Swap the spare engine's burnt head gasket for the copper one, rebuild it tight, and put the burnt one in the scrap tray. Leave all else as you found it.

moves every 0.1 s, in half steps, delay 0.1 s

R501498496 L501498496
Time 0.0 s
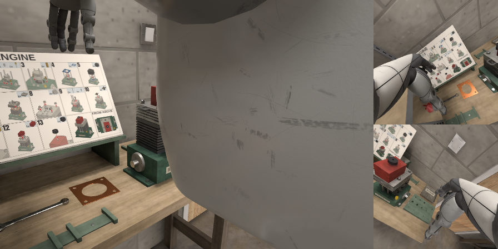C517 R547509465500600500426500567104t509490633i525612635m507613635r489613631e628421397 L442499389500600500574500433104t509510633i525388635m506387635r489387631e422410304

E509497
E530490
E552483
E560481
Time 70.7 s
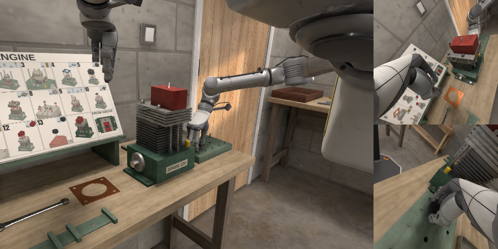C517 R519591480500600500445500417032t514525634i526574636m506573635r489547560e610511483 L455515400500600500519500402011t515469634i516431635m507453580r489456572e448461286

Rr500497507
Rt500497500r500497507
Rr500499506
Rr500500504
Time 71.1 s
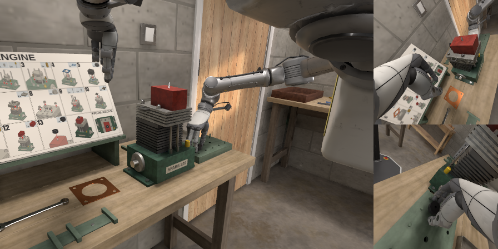C517 R519591480500600500445500417046t513519634i526582636m506581635r489543568e610511483 L455515400500600500519500402011t515469634i516431635m507453580r489456572e448461286

hold
R501498499500502500500
hold
hold
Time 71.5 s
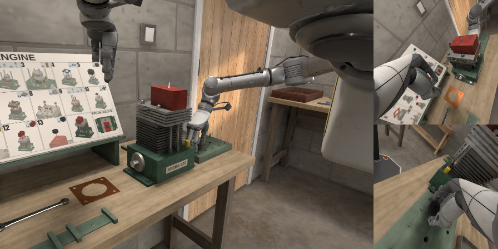C517 R519591480500600500444500417046t513519634i526582636m506582635r489544571e610511483 L455515400500600500519500402011t515469634i516431635m507453580r489456572e448461286

R501494499
R501482499500498500500
R501466499r500500501e498480504
R501450499e501470507
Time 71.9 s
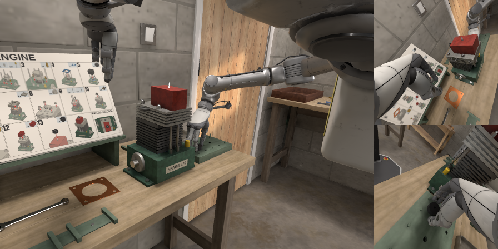C517 R519589480500600500445500417046t513519634i526582636m506582635r489544571e610510483 L455515400500600500519500402011t515469634i516431635m507453580r489456572e448461286

R501436499t500498500i500502500m500502500e503464509
R499416496500502500500t499495500i500505500m500506500
R497400491t499492500i500508500m500509500
R493390487500504500500t498490500i500510500m500510500
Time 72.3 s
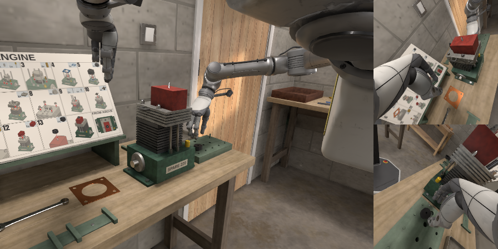C517 R519574480500600500444500417053t513516634i526586636m506586635r489544572e612502485 L455515400500600500519500402011t515469634i516431635m507453580r489456572e448461286

R492390486t498489500i500511500m500510500e501444507
R492390486499504499500t498489500i500511500m500510500e497444506
R492392486499504499500m500507500e498446504
R492392486499504499500e493450501
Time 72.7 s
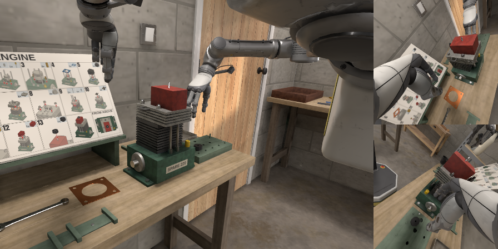C517 R517551477500600500442500419081t511502634i526600636m506599635r489544572e614490487 L455515400500600500519500402011t515469634i516431635m507453580r489456572e448461286

R491390484499504501500e494454500
R488390481499506501500m500501500e490450498
R484400471499506499500
R469410455499506499500
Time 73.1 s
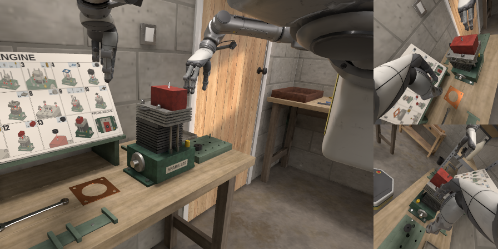C517 R514528473499600500439500421085t510500634i526601636m507601635r489544572e614478487 L455515400500600500519500402011t515469634i516431635m507453580r489456572e448461286

R452426441500506500500
R441454426500508500500
R434474419500508500500e434484488
R434490416500508500500e431486485
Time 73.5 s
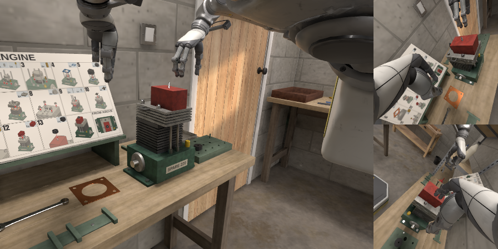C517 R504515460500600500435500424085t510500634i526601636m507602635r489544572e606472486 L455515400500600500519500402011t515469634i516431635m507453580r489456572e448461286

R439500421500506503500e434498485
R449516435500506503500e447510487
R466532455e458518490
R484548477e476524495
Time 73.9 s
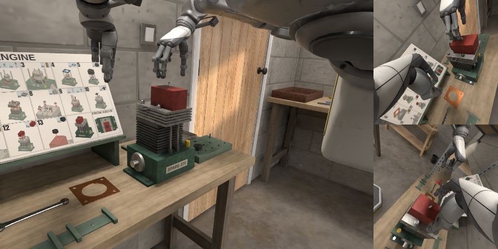C517 R491517445501600500431501427085t510500634i526601636m507602635r489544572e593470483 L455515400500600500519500402011t515469634i516431635m507453580r489456572e448461286

R497556491
R501550499
R503540500
R504532499
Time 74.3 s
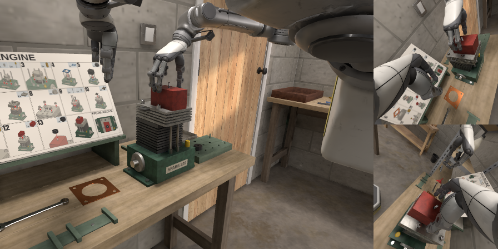C517 R489527444500600500431500427085t510500634i526601636m507602635r489544572e590475482 L455515400500600500519500402011t515469634i516431635m507453580r489456572e448461286

R504528499
R503514500
hold
R503498500
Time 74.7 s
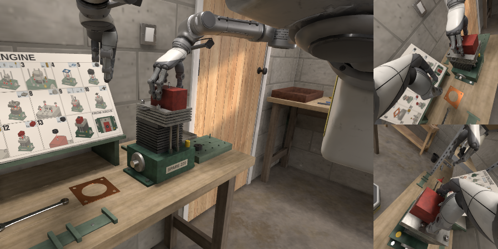C517 R489532444500600500431500427085t510500634i526601636m507602635r489544572e590478483 L455515400500600500519500402011t515469634i516431635m507453580r489456572e448461286

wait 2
R501498499500502500500t500502500m500498500
R501498499500504500500t501505500i500497500m500495500
R503498500500502500500
R503498500500498500500t501504500i500497500m500495500
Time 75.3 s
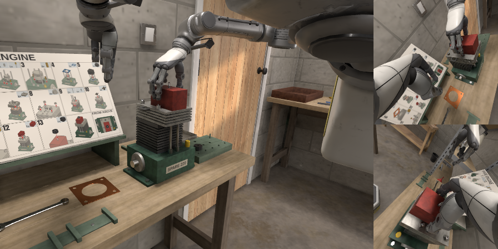C517 R489532443500600500430500428081t511502634i526601636m506599635r489544572e591478483 L455515400500600500519500402011t515469634i516431635m507453580r489456572e448461286

R503498500500500500500t501505500i500497500m500495500
Rt501505500i500497500m500495500
Rt501505500i500497500m500495500
R504498499500498500500t501504500i500497500m500495500
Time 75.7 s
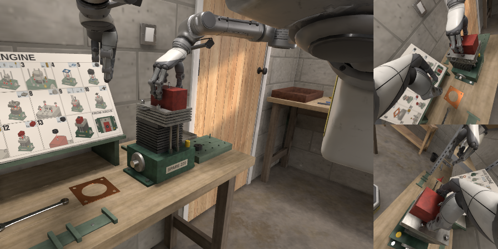C517 R489532444500600500430500429070t512509634i526596636m506593635r489544572e591478483 L455515400500600500519500402011t515469634i516431635m507453580r489456572e448461286

Rt501504500i500497500m500495500
Rt501504501i500497500m501500500
Rt500499500i500497499
Rt500499500i500496500m500501500
Ri500495500
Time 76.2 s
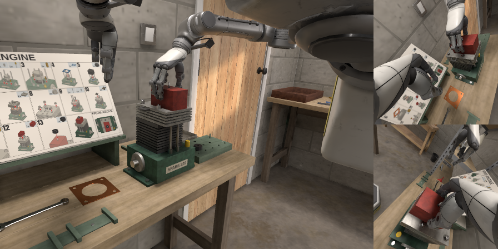C517 R490532444500600500431500428063t512511634i526591635m507591636r489544572e591478483 L455515400500600500519500402011t515469634i516431635m507453580r489456572e448461286

Ri500495500
R501498499500502500500t500506500i499498500m500497499r500500499
Rt501518498i499493499m500491498r500500497
R503498500500498503500t502528496i499488499m500487498
Rt502529495i499486498m500487497r500500497
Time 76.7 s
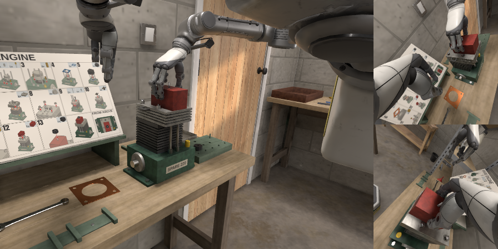C517 R489532443501600500430500429060t512513634i526588635m507589635r489544570e590478483 L455515400500600500519500402011t515469634i516431635m507453580r489456572e448461286

R503498500500498500500t502530494i499484498m500484497r500500497
Rt502530494r500500497
Rt502530494r500500497
R503496497t502530494i498484498r500501497 Lt500498500i500501500
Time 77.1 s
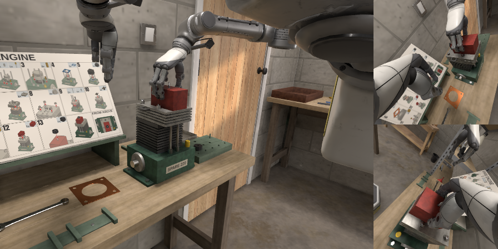C517 R489532444500600500431500427058t513514634i526588635m507588635r489544566e590478483 L455515400500600500519500402011t515469634i516431635m507453580r489456572e448461286

R504480499t502530494r500501497 Lt501494499i501504499m500500499r500500499
R503462500t502530494r500501497 Lt500499500i500501500m500501500r500500499
R501452499t502530494 Lm500500501r500501500
R501450499t502530494r500501498e493472496 Lr500500501
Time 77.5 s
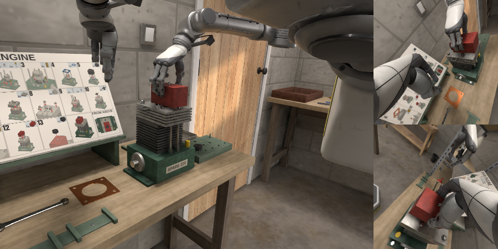C517 R489529444500600500431500427058t513514634i526588635m507588635r489545562e591477483 L455515400500600500519500402006t516465634i517433635m507453580r489456571e448461286

R501450499t502530494
R503450500t502530494r499501499
R503452500t502530494 Lm500500499
R503452500t502530494r500501500
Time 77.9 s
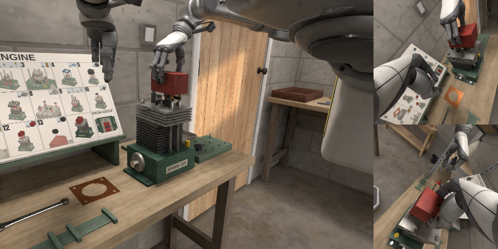C517 R489519443500600500431500427058t513514634i526588635m507588635r489546560e591471482 L455515400500600500519500402009t516467634i517432635m507453581r489456572e448461286

R507458502500504500500t502530494
R517466506500508500500t502530494
R535478517500518500500t502530494
R553488527500528500500t502530494
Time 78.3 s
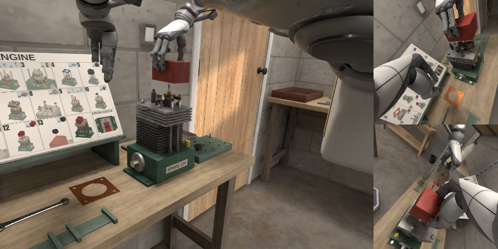C517 R490510444500600500429500429058t513514634i526588635m507588635r489547560e592467482 L455515400500600500519500402009t516467634i517432635m507453580r489456572e448461286

R567494536500534500500t502530494e580484515
R570496539500536500500t502530494i499484498e587480511
R570498539500536500500t502530494m499485497e586482507
R571502537499536499500t502530494e585488502
